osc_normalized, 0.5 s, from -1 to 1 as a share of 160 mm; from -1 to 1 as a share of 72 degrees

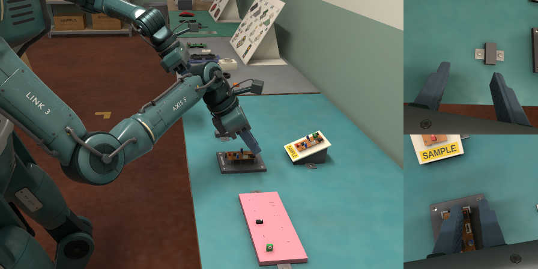R 581 -77 64, 56 -8 -83, -14 -99 0, 20. L 502 170 133, 57 -17 -81, -28 -96 1, 50. Base. Camera 279 -791 494, 21 86 -46, 97 -23 1

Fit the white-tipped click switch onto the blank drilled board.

[-0.185, -0.608, 0.016, 0.000, 0.000, 0.000, 0.63, 0.000, 0.000, 0.000, 0.000, 0.000, 0.000, 0.09, 0.000, 0.000, 0.000]
